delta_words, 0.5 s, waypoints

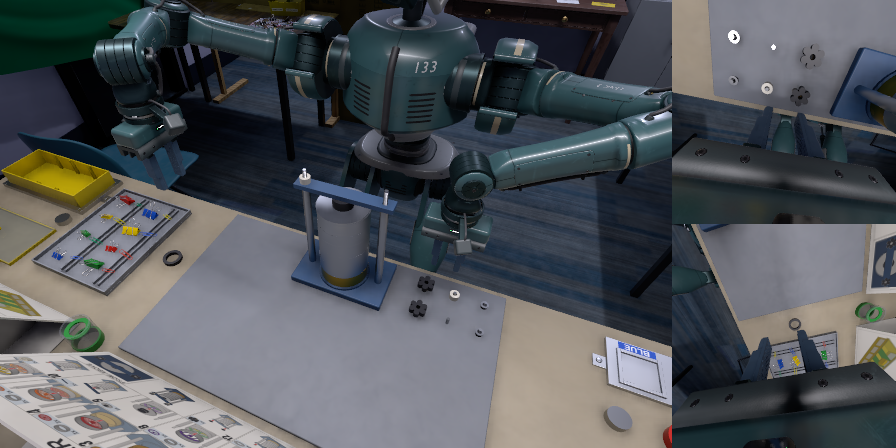R -317 425 565, 0 100 -1, -41 -1 -91, 38. L 205 578 479, 0 100 0, -91 0 41, 32. Base. Camera 672, -1 70 71, 100 2 0

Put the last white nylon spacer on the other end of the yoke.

R right 0 L right 27 down 42 near 21 tipaway 0 B500500500
